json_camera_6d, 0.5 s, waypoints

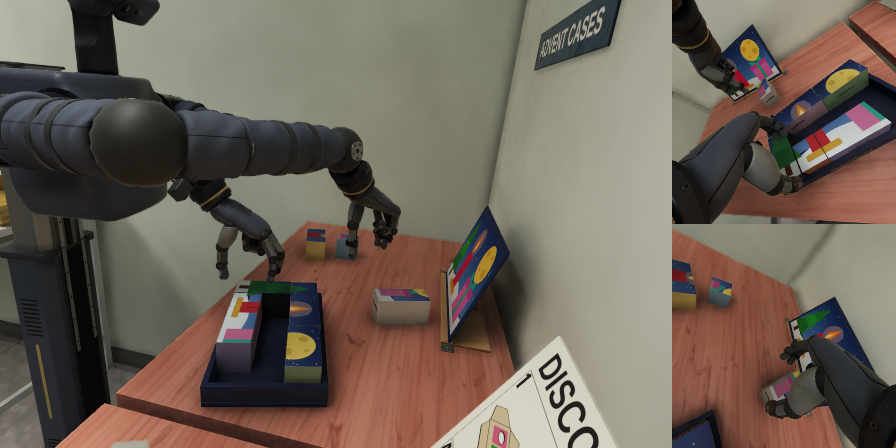R 62 43 788, -6 95 31, 73 -17 66, 67, tips 15 6 125, 23 88 125, 6 88 125, -10 40 66, -21 39 59. L -159 89 722, -7 95 30, -100 -4 -8, 66, tips 14 -6 125, 24 -87 125, 6 -87 125, -10 -40 61, -21 -39 55. Base. Camera 418, 7 -95 -31
{"right": {"position": [0.062, 0.043, 0.788], "rotation": [-0.685, -0.265, 0.679, 0.726, -0.175, 0.665], "gripper": 0.067, "thumb": [0.015, 0.006, 0.125], "index": [0.023, 0.088, 0.125], "middle": [0.006, 0.088, 0.125], "ring": [-0.010, 0.040, 0.066], "little": [-0.021, 0.039, 0.059]}, "left": {"position": [-0.159, 0.089, 0.722], "rotation": [0.067, 0.302, -0.951, -0.995, -0.044, -0.084], "gripper": 0.066, "thumb": [0.014, -0.006, 0.125], "index": [0.024, -0.087, 0.125], "middle": [0.006, -0.087, 0.125], "ring": [-0.010, -0.040, 0.061], "little": [-0.021, -0.039, 0.055]}, "base": [0.000, 0.000, 0.000]}

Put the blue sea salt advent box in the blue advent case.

{"right": {"position": [0.043, 0.011, 0.985], "rotation": [-0.908, -0.186, 0.376, 0.414, -0.253, 0.874], "gripper": 0.067, "thumb": [0.015, 0.006, 0.125], "index": [0.023, 0.088, 0.125], "middle": [0.006, 0.088, 0.125], "ring": [-0.010, 0.040, 0.066], "little": [-0.021, 0.039, 0.059]}, "left": {"position": [-0.162, 0.023, 0.896], "rotation": [0.012, 0.297, -0.955, -0.998, -0.061, -0.031], "gripper": 0.067, "thumb": [0.015, -0.006, 0.125], "index": [0.023, -0.087, 0.125], "middle": [0.006, -0.087, 0.125], "ring": [-0.010, -0.040, 0.066], "little": [-0.021, -0.039, 0.059]}, "base": [0.000, 0.000, 0.000]}
